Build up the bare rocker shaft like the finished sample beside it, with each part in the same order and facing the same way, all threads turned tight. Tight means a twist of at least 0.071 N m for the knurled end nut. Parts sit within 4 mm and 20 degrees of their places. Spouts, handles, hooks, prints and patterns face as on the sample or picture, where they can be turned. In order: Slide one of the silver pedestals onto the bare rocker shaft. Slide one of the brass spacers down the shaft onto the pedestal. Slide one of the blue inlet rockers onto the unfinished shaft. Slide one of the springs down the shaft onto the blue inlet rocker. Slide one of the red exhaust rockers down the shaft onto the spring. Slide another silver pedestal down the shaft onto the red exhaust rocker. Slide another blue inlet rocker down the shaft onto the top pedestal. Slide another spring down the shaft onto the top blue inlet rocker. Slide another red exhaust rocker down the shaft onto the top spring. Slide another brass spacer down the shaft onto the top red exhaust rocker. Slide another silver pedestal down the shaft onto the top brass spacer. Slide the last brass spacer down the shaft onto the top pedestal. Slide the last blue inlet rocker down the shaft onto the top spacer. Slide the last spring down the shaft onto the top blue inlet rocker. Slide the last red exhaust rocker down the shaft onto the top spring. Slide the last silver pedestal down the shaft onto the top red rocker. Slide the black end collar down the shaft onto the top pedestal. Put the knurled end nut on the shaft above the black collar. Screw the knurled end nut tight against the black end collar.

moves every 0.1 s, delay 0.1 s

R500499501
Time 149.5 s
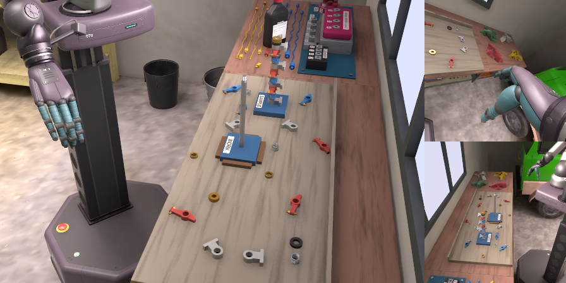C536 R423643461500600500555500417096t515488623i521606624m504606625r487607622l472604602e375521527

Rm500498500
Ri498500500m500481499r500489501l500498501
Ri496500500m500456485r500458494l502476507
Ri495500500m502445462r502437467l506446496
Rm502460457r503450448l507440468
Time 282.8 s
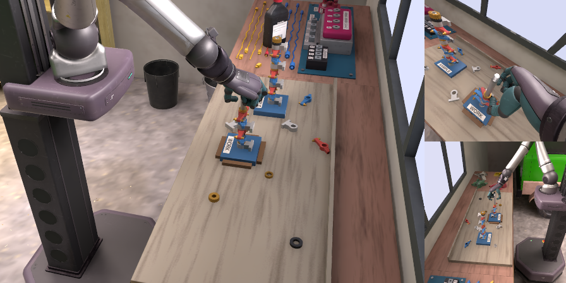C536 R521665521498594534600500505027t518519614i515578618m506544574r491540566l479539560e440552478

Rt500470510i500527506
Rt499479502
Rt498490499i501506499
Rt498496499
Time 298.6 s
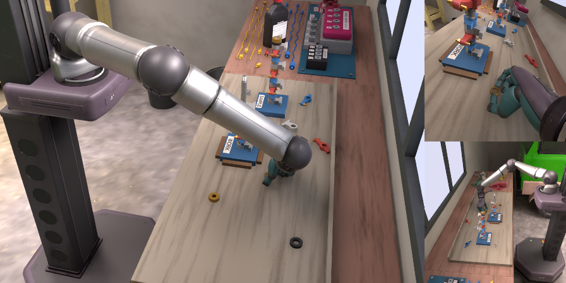C536 R539710497469594513539500592010t518528606i518563607m506544570r491540562l479539556e476612464

Rt500502500
R499499501r499501499
R498492501r499501499e497498497
R498482502
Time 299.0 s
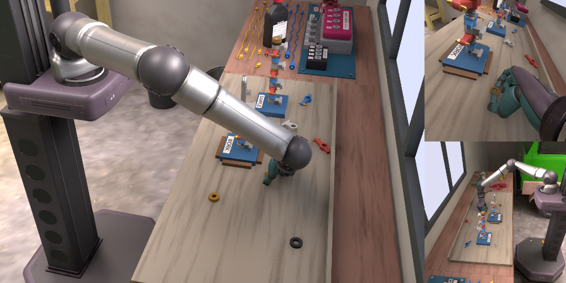C536 R539710497469594513539500592009t518529606i518563608m506544568r490541561l479540555e476611464

R497469503t499500499
R496459506
R494450509
R492443513
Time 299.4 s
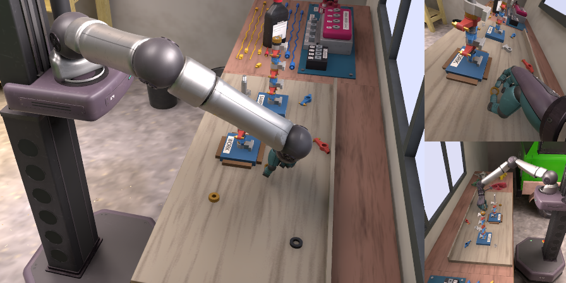C536 R538701498469594513539500592009t518529606i518563608m506544568r490541560l479540555e473605463

R490438515
R489436518
R489436519
R488437520
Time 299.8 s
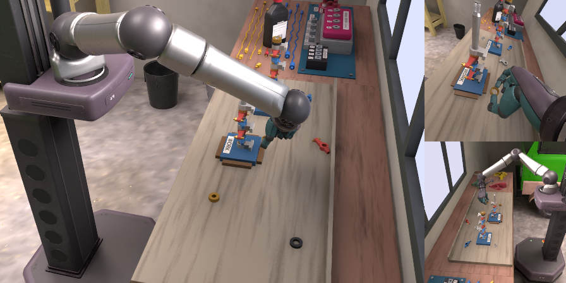C536 R535681503469594513539500592009t517529606i518562608m506544568r490541560l479540555e467589464

R488437521
R487438521
R485442524
R482449528
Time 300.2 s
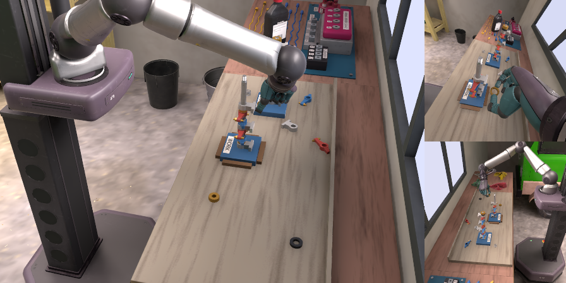C536 R531658510469594513539500592009t517529606i518562608m506544568r490541560l479540555e460573468

R479463530
R479478530
R482495524
R486506517
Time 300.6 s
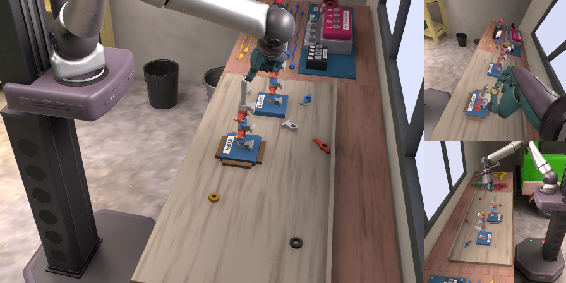C536 R525644520469594513539500592009t517529606i518562608m506544567r490541560l479540555e453562473

R491508509
hold
R498501501
hold
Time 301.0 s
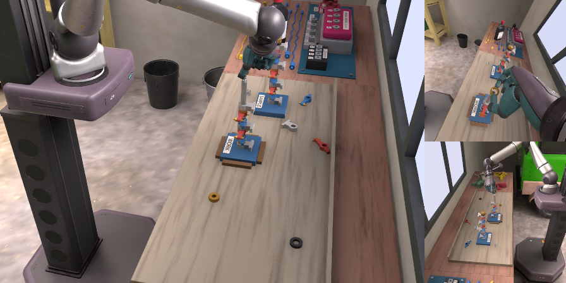C536 R521646524469594513539500592009t517529606i518562608m506544567r490541560l479540555e452561474

hold
R499503500
R499507501
R499512501
R499514501
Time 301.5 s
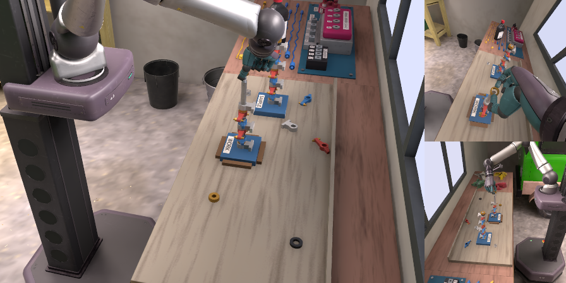C536 R521647524469594513539500592009t517529606i518562608m506544567r490541560l479540555e452561473

R499516500
R499518500
R499521500
R499525500
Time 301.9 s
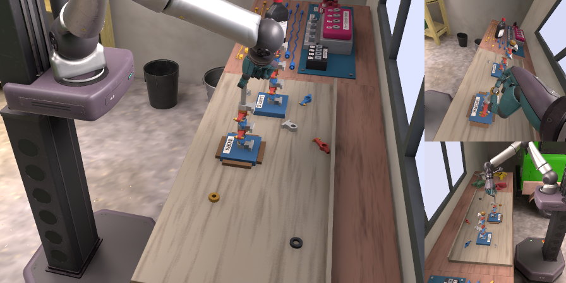C536 R521653524469594513539500592009t517529606i518562608m506544567r490541560l479540555e454564472

R499529500
R499531500t501501500i501497498m500500501
R499527500
R499521500
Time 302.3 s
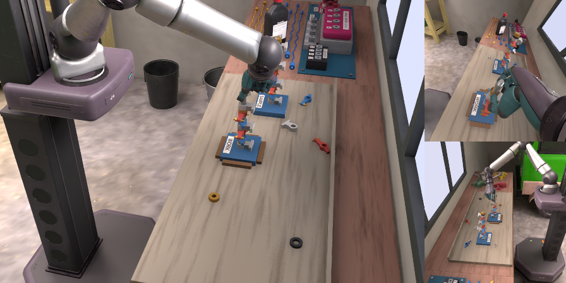C536 R521664524469594513539500592009t518529606i518562608m506544568r490541560l479540555e458569470

R499514500
R499508500
hold
R499501500
